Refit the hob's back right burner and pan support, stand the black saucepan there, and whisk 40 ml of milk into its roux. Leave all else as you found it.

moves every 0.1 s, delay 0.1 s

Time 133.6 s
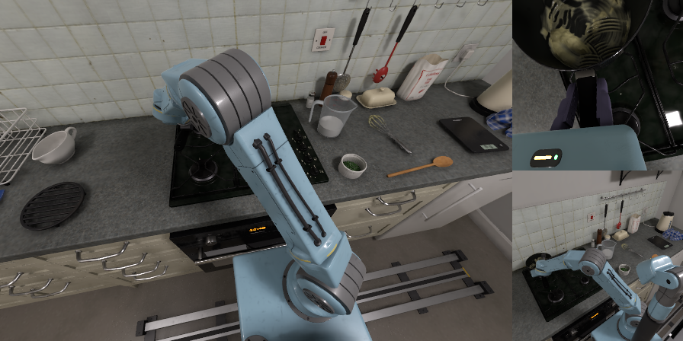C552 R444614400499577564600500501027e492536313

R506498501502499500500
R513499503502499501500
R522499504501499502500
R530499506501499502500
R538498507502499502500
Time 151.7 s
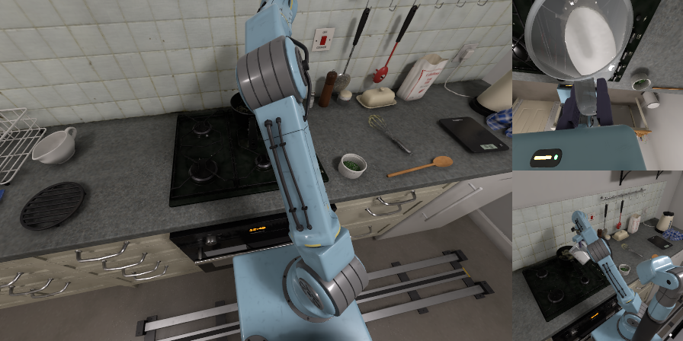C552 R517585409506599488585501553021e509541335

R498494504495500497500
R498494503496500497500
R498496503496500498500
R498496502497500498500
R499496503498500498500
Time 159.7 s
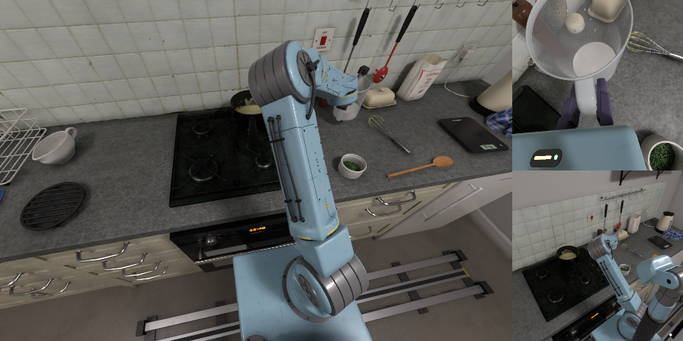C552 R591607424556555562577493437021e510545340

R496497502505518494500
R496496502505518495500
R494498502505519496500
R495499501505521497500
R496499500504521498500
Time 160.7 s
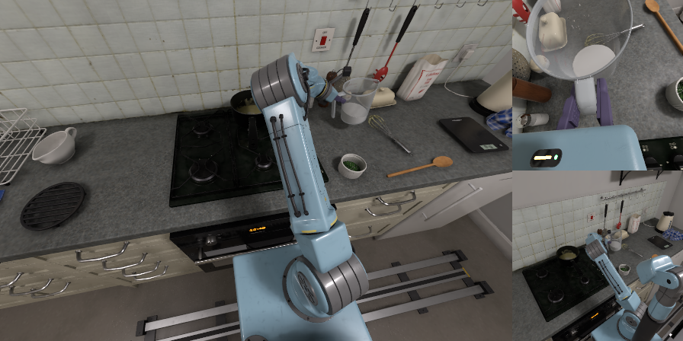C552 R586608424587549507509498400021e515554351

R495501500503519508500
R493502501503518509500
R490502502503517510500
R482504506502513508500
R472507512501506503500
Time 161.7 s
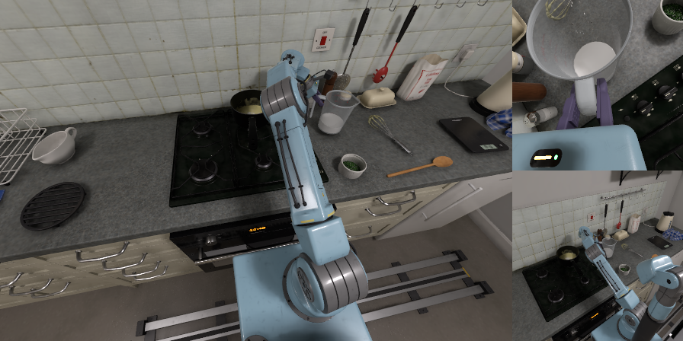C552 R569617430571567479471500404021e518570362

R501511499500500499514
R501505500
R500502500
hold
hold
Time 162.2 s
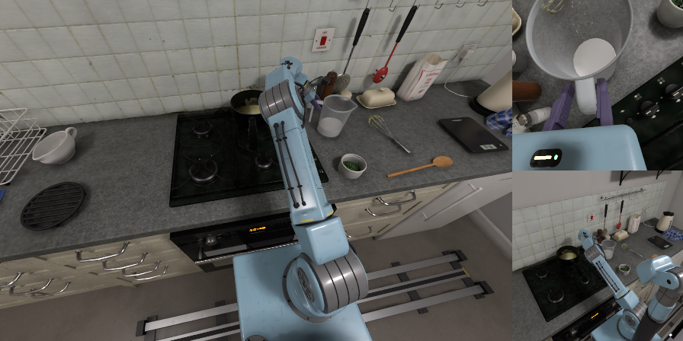C552 R569621430571567479471500404036e518571363

hold
R494496500
R487490500
R478485504
R473482507500499499500
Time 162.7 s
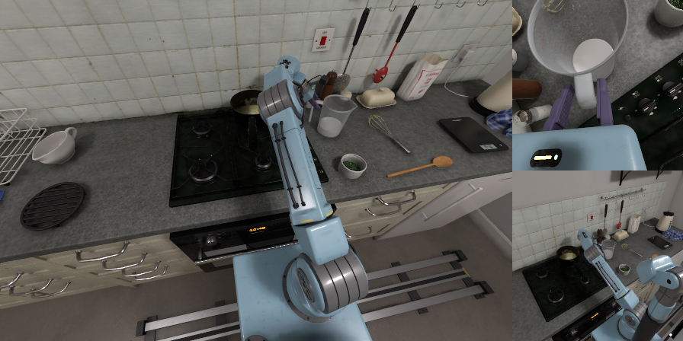C552 R565618430571567479471500404036e516571362

R479475507501495493500
R491467504501491487500
R509463500501487482500e478484483
R523462497500483479500
R533464493499480480500
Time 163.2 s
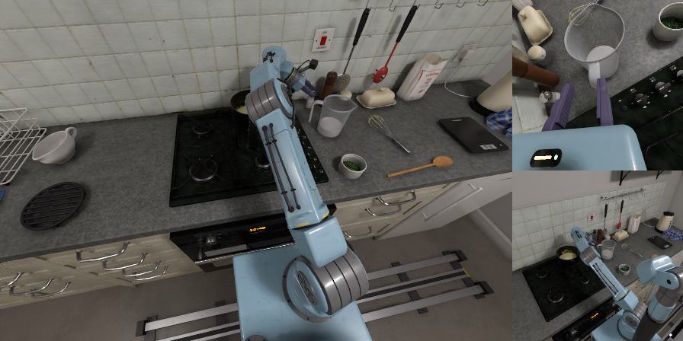C552 R562602432586550492487506401036e506565355

R540468491497477483500
R546477490495475487500e510457470
R549486488493474492500e525454471
R553495487492473498500e540455472
R553500487492473501500e545460473
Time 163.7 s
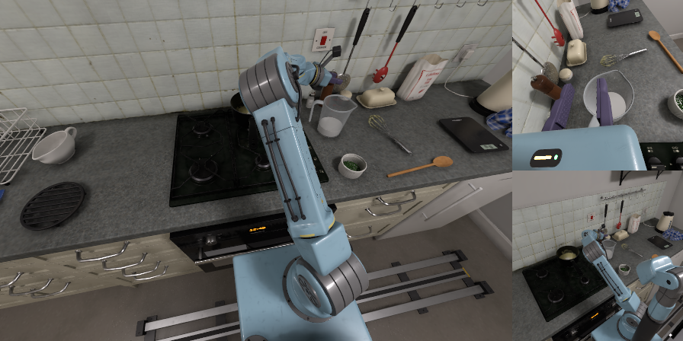C552 R585589427591529530532497405036e515543339

R551502486493476504500
R549502486492477506500
R545502486493481506500
R537503488494486505500
R529503491494489505500
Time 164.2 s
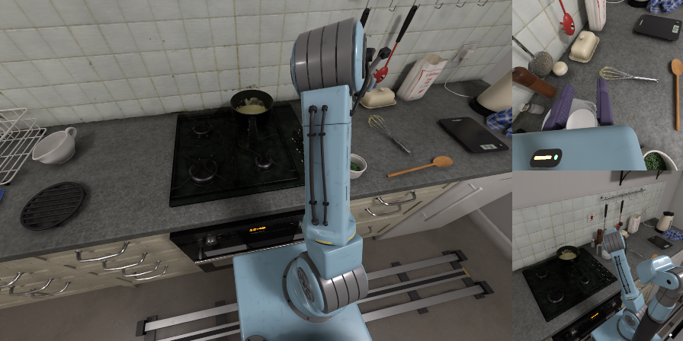C552 R610590420570541558567489427036e535531331

R527501491495490504500
R528501491495490504500
R527502492495490503500
R526503492495490503500
R526504491495491503500
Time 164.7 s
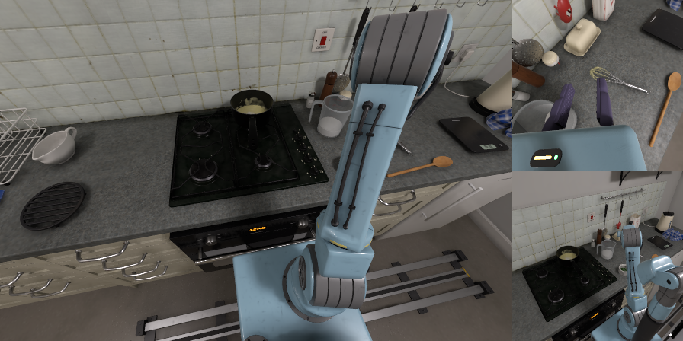C552 R625591416555551565580487442036e556528323

R526504491494491503500
R529507491493489503500
R532514489492486503500e539509494
R536520487491483504500
R534528489490480505500
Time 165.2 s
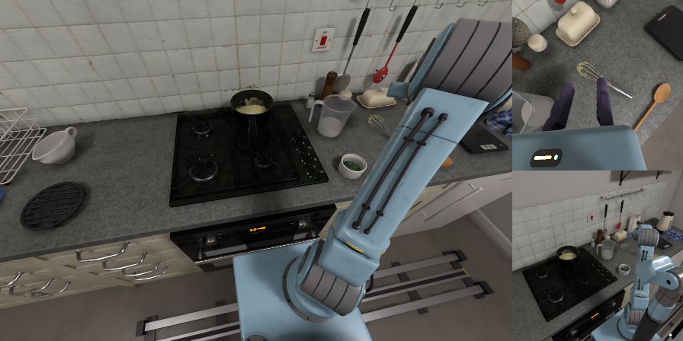C552 R641596411538563568591485462036e576531319

R533537488489477506500
R527543490490475507500
R519545492493473507500
R513545493495473507500
R509543495497475507500
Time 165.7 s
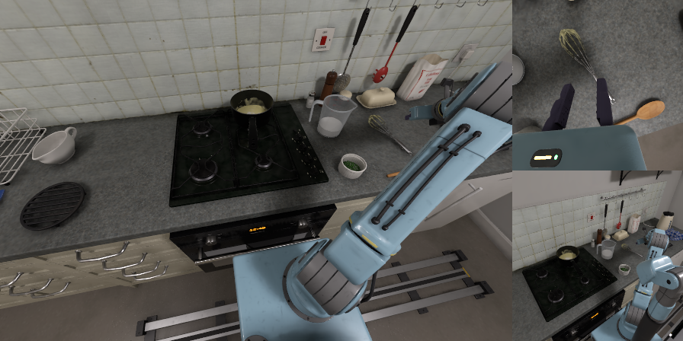C552 R655617405499576565599493509036e603549321

R505534497499479505500
R503524497500485503500
R501513498500491502500
R500506500
hold
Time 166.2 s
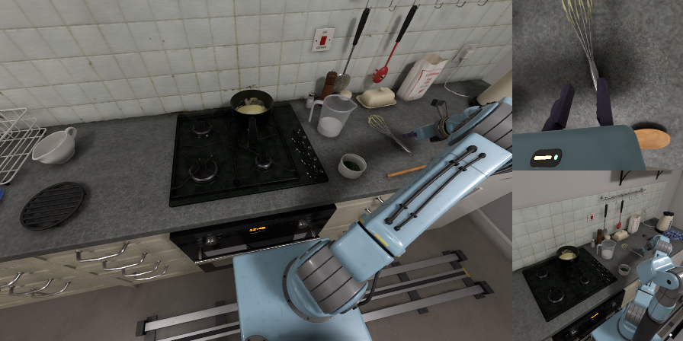C552 R657631404476577560593500538036e613562323

hold
R500505503500499500500
R499512505500498500500
R498519508500497500500
R497522509500497500497
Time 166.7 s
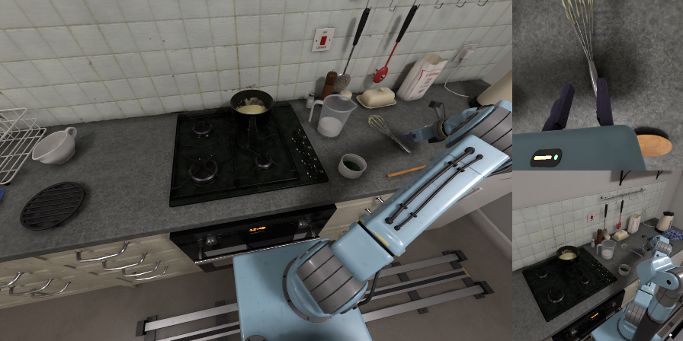C552 R657634405475577559592500540036e614566325

R498522508500497500500
R499519505500498500500
R500515501
R500512500500500500489
R498507499
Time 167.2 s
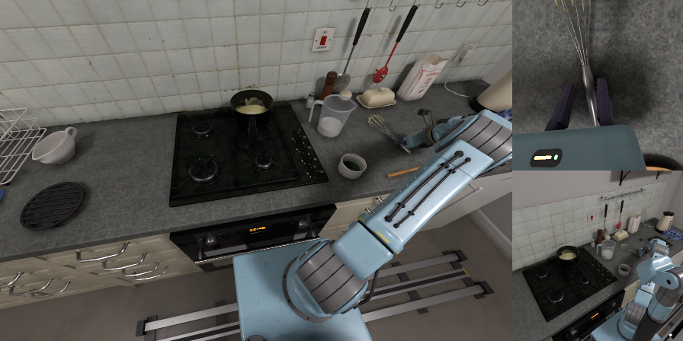C552 R656644408472577558590500543031e616572328

R495503498
R496500498
hold
hold
R500500500500500500478
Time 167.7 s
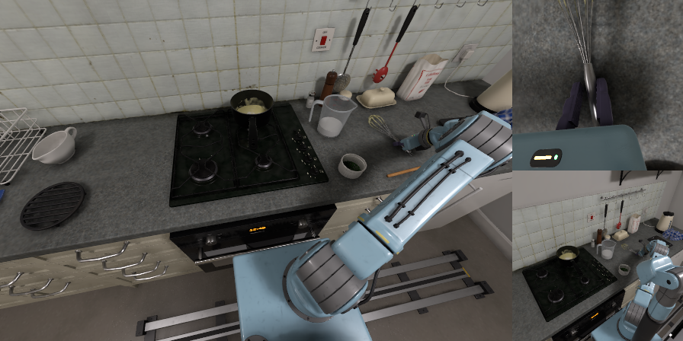C552 R655646407472577558590500543022e616571327

hold
hold
hold
hold
hold
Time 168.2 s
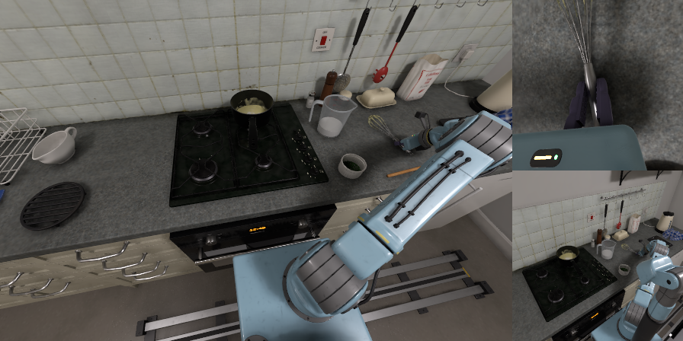C552 R655646407472577558590500543014e616571327

hold
hold
R500491500
R498480500500501501500
R492467502498506505500e492481494
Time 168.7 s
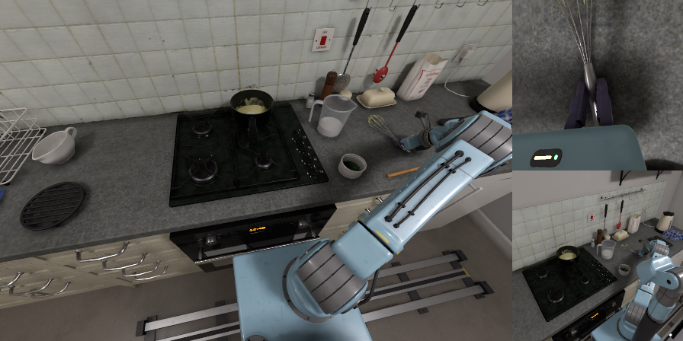C552 R655643407472576558590500543014e615569327

R486457504497511509500
R481447505496515513500
R476442507495518516500
R474440507495520516500
R474440507496520516500
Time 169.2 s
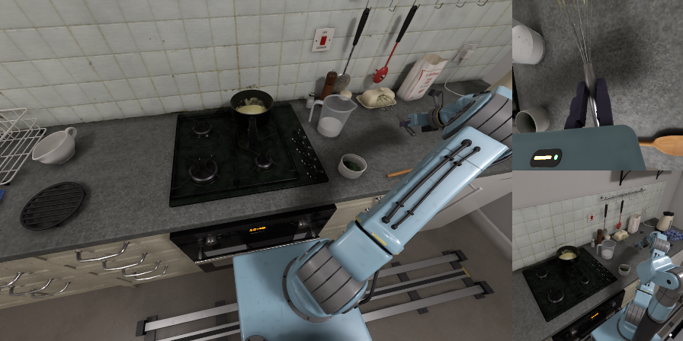C552 R645617410471575560596523518014e604552324

R474440507497519517500
R473441508496519517500
R468444509496518517500
R462447511496516518500e476480492
R456455512495515519500e477483494
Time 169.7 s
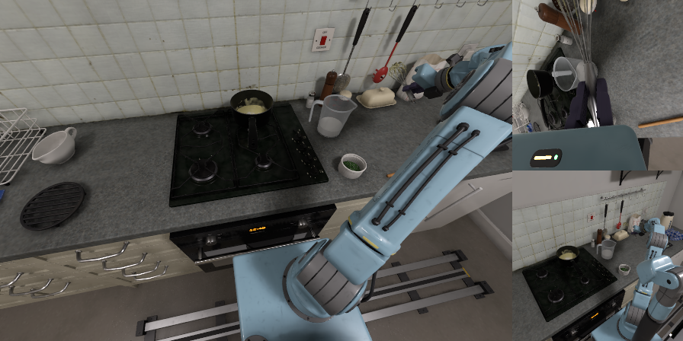C552 R629585414470570565583552482014e590539320

R449462513493513520500e475485498
R441471514490512522500e475487501
R439481514488511522500e478491504
R438490515486510522500
R435494515485509522500
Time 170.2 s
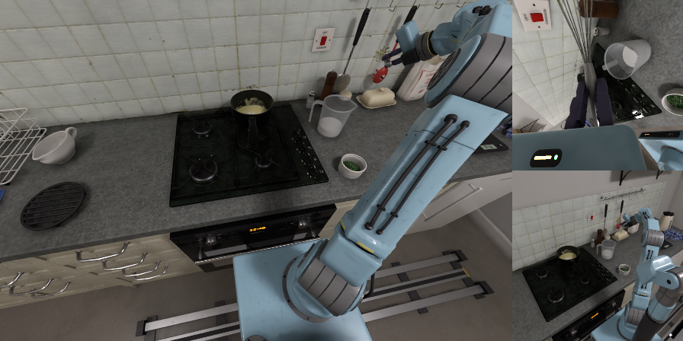C552 R599569421458568560551573454014e577533322

R436497514483509521500
R436499513482509520500
R435500515481509519500
R435500515481508518500
R436500514480508517500
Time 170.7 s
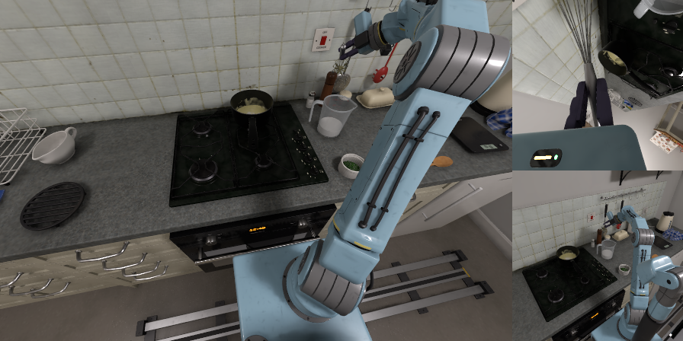C552 R564568429441567546514564425014e567534329

R435500514479508516500
R434500515479508514500e483512521
R434500515480508512500
R437499514480508511500
R436499514480508511500
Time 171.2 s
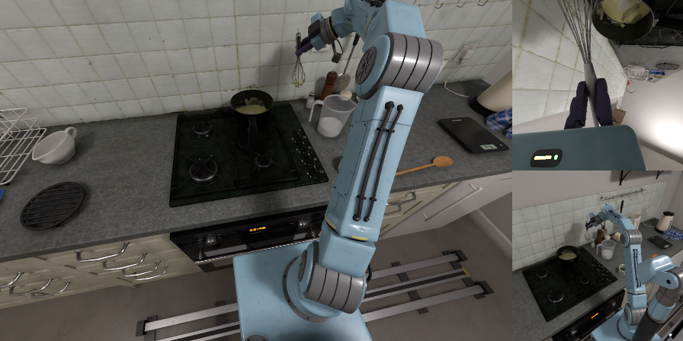C552 R529568436430564530488531406014e556541342

R442500513483507509500
R450500511486506507500
R462499509489504505500
R475500506493503503500
R488500503497502502500
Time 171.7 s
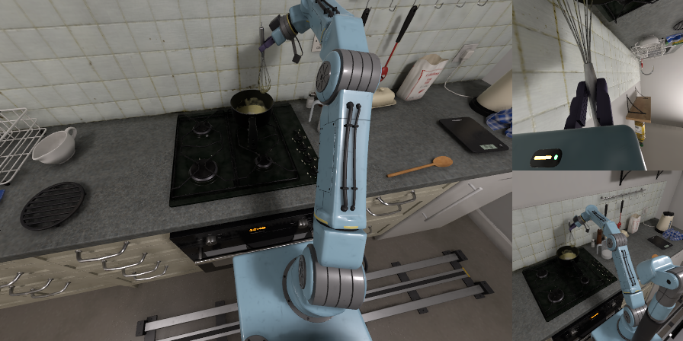C552 R502568442424562520476502403014e545550352

hold
hold
hold
R501507500
R501517500
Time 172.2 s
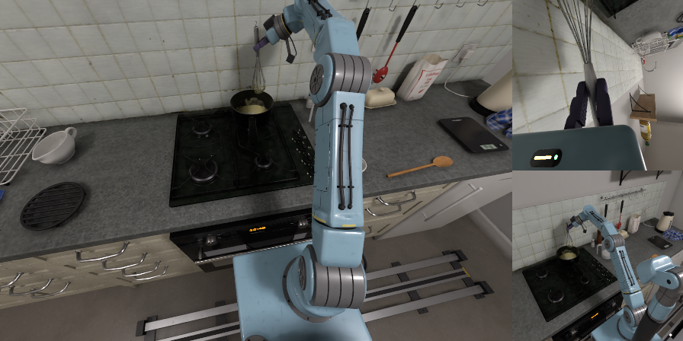C552 R500568443423561520475501403014e544550352

R501530500
R500538499e505498498
R500540499
R501535500
R501526500
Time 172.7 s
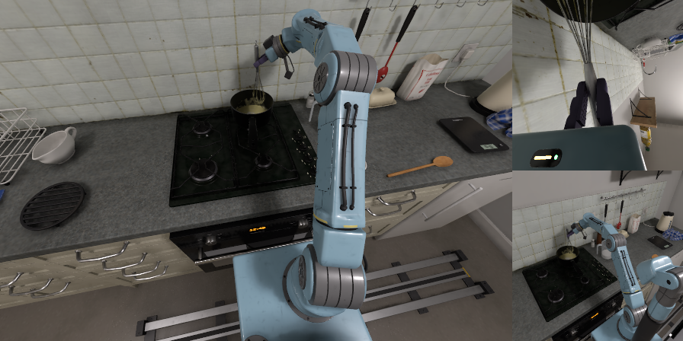C552 R500585443423561520475500403014e546550351

R501517500
R500510500
R500508500
hold
R500501500
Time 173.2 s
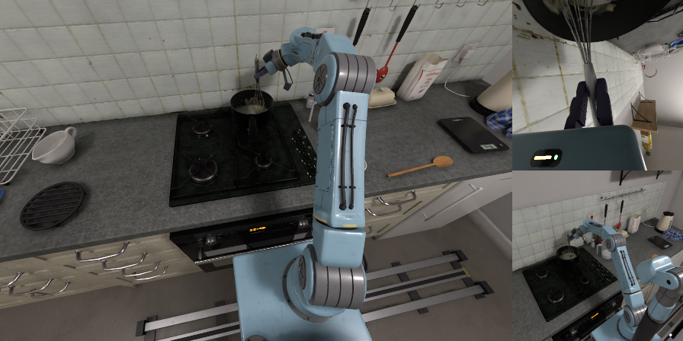C552 R500593443423561520475501403014e546550352

hold
hold
hold
hold
hold
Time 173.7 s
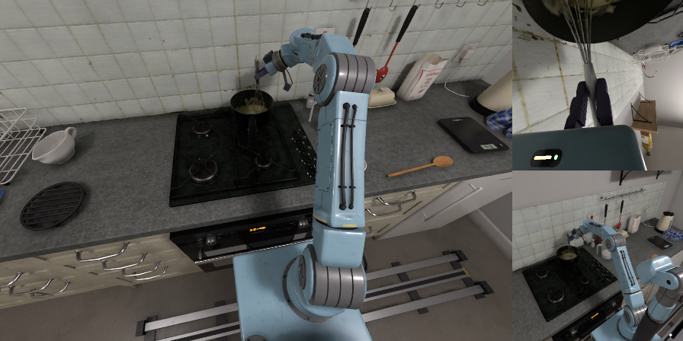C552 R500593443423561520475501403014e546550352

hold
R500502500
R500503500
hold
R500503500499500500500
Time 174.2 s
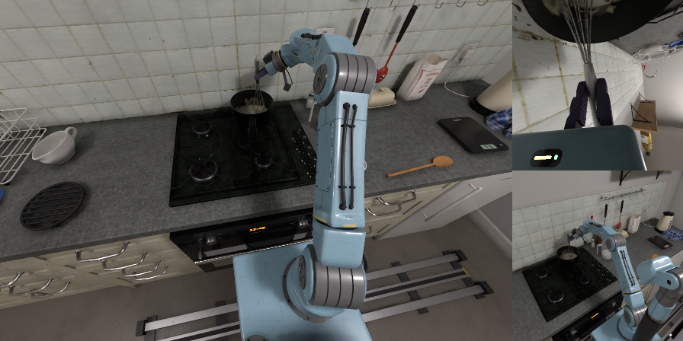C552 R501593443423561520475501403014e546550352

hold
hold
R476501512
R455498519
R451498500
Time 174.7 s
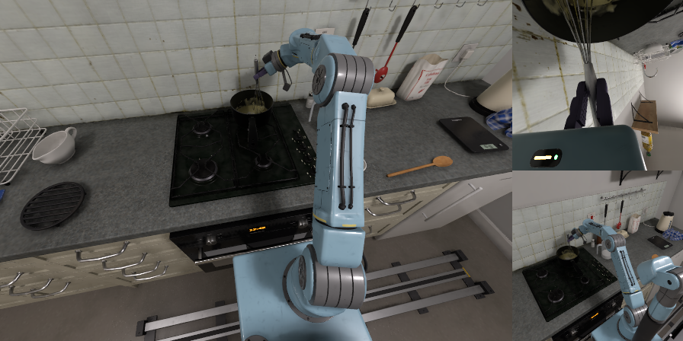C552 R494593446423561520475500403014e540556356

R464498471
R481498456
R506500454e511460463
R532499460e522467467
R550498484e526487485
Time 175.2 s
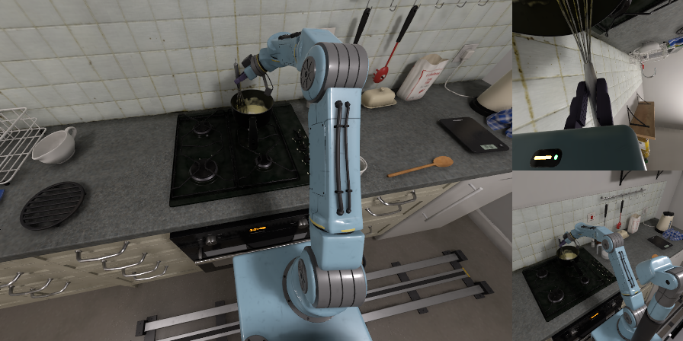C552 R486593429423561520474500403014e541538340

R552500511
R536502533
R513501542
R494501544
R470500535
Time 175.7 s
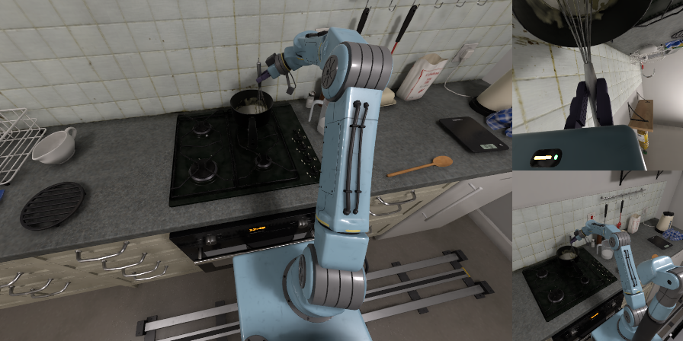C552 R502593440423561520475500403014e547550352

R450500520
R449500492
R463499469
R485498456
R510499454e514460462
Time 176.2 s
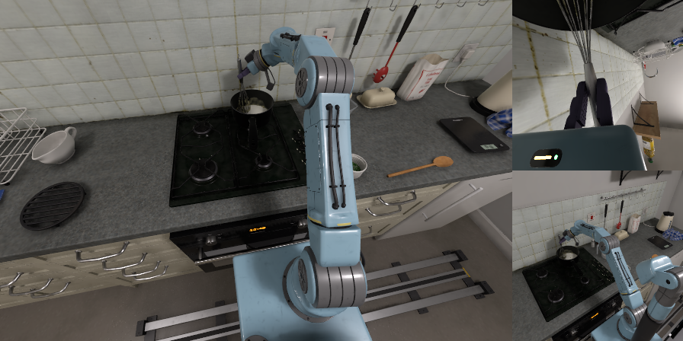C552 R482592439423561520475500403014e536546348

R534499460
R551499485
R551501514
R534501534
R511500542
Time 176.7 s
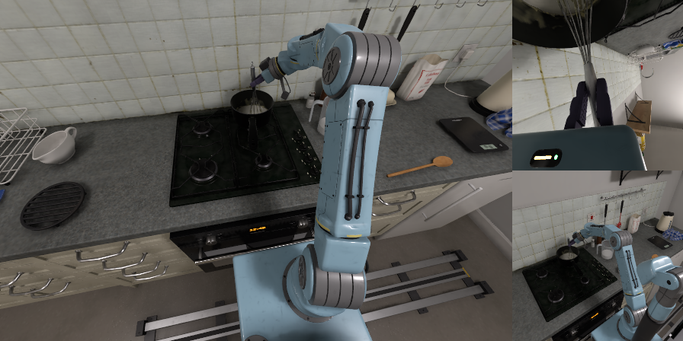C552 R502593431424561520475500403014e547542344

R491501543
R467501534
R449499517
R451499489
R463499467
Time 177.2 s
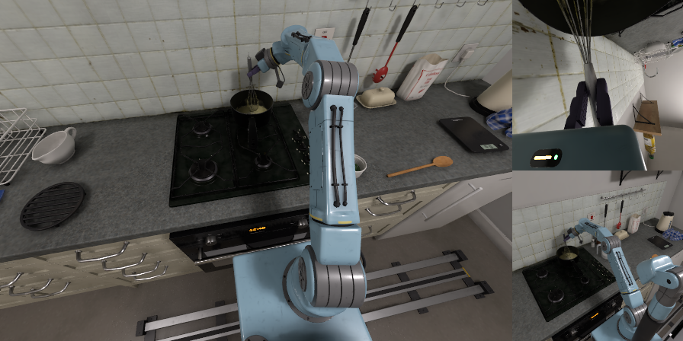C552 R488593446423561519475500403014e537554355

R488498456e501460465
R513499454e515461462
R536499463
R552499488
R549501517
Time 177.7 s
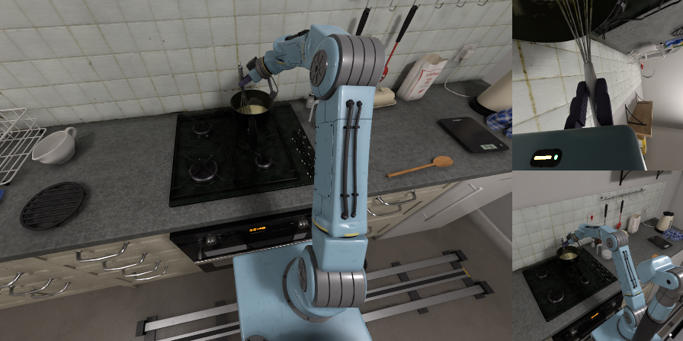C552 R491592427423561521474500403014e544538340

R530502537
R507500544
R483501539
R461501526
R453499501
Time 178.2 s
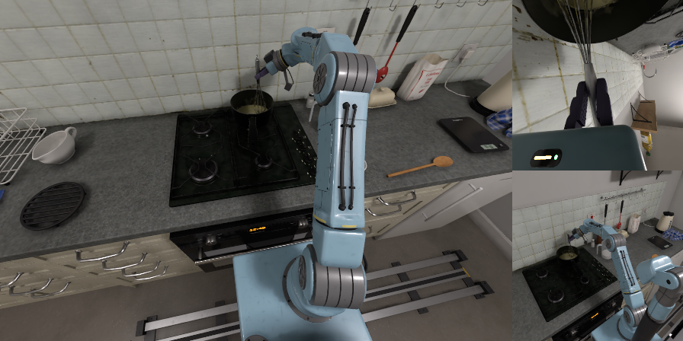C552 R497593445423561519475500403014e542554355

R462499475
R485498462e499465469
R511498463
R527500478
R532500497
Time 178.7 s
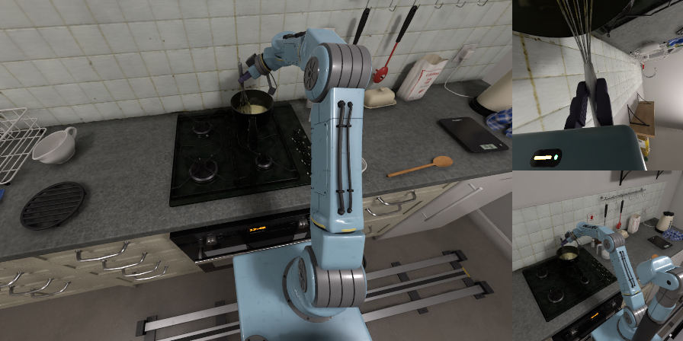C552 R489593432423561520474500403014e542541343

R524501515
R511501525
R495500524
R481500518
R475500505
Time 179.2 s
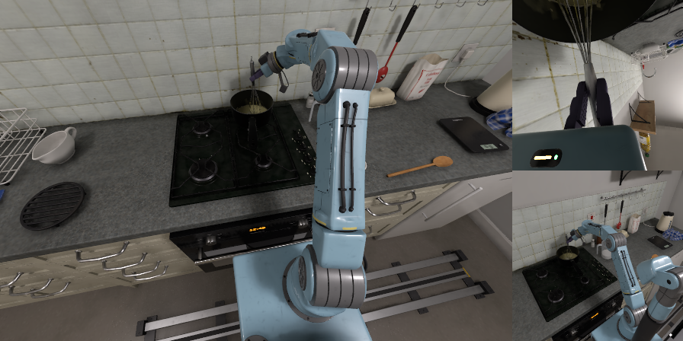C552 R494593440423561520475500403014e542549351

R474499488
R486499474
R504499466
R525499473
R541499491
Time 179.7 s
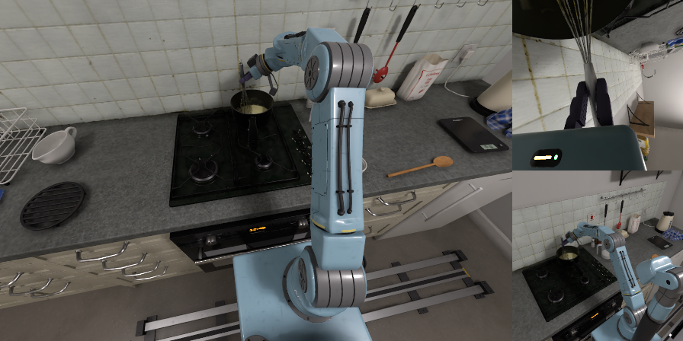C552 R489592430423561520474500403014e541539342

R539501515e521510511
R521501535
R503501544
R475501537
R454500523
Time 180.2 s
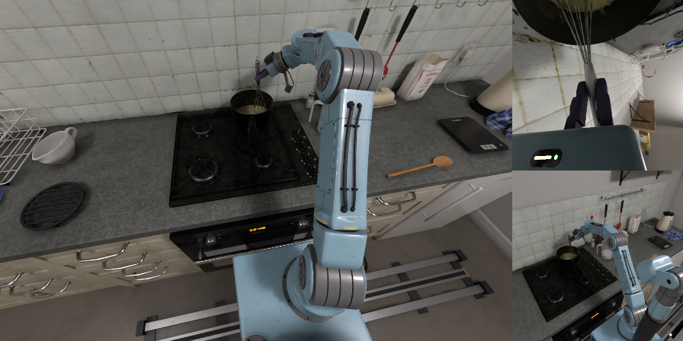C552 R500593443423561520475500403014e544553354

R450500495
R460499471
R483498457
R510500454
R534500460e523468467
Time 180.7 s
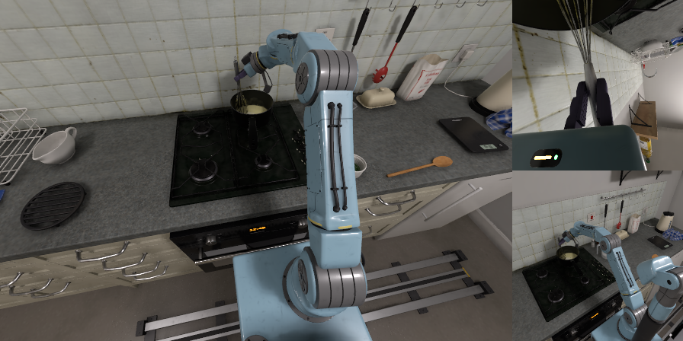C552 R482593434423561520475500403014e538541343

R551498485
R552500513
R533502534
R511501542
R491501543
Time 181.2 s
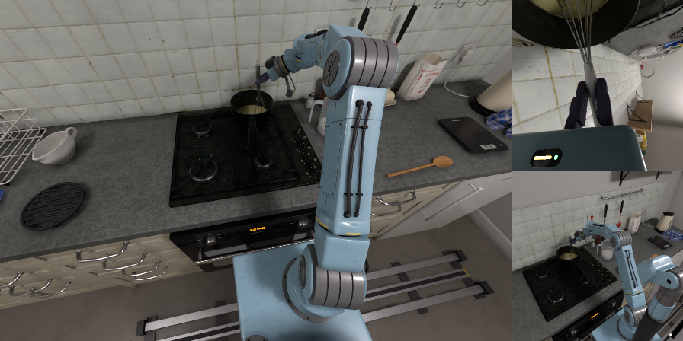C552 R502593436423561520475500403014e546546348

R467500534
R449500517
R451499489
R463499467
R487498455e500460465
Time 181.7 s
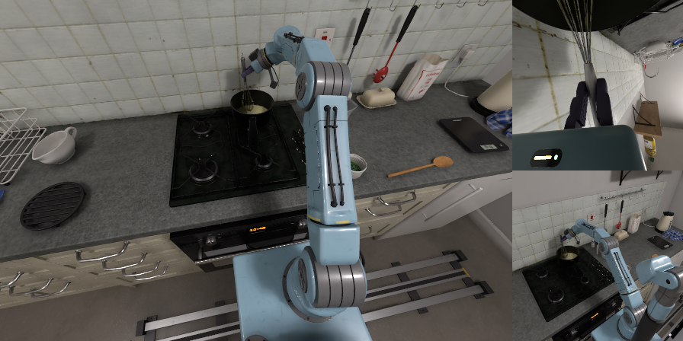C552 R484593443423561520475500403014e536550351

R512499453e514460462
R537499463e522471469
R552499488e526490488
R551501516
R531501535
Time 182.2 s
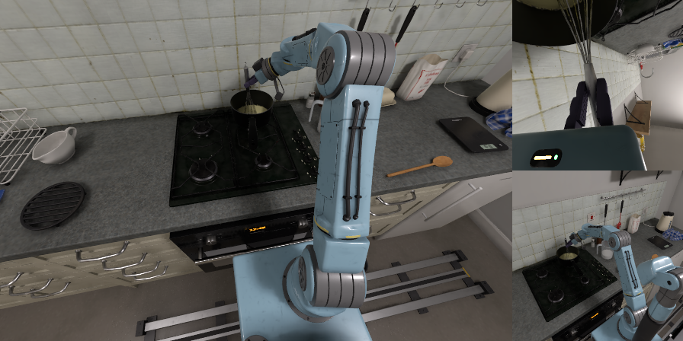C552 R498592428424561521474500403014e546539342

R509500542
R489500542
R465501533
R448500514
R452499486
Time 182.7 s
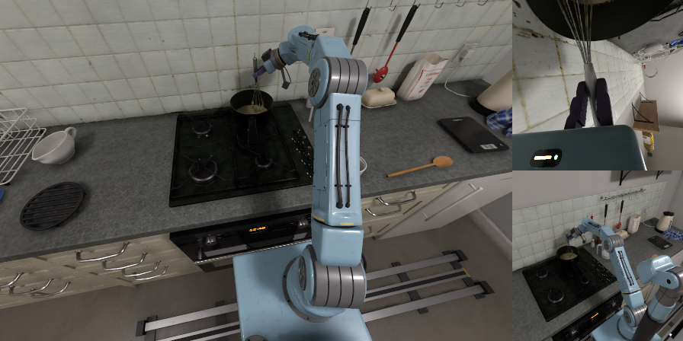C552 R493593447423561519475500403014e539556356

R465498465
R489498455
R515500454e515461462
R539499465e525472471
R554499491
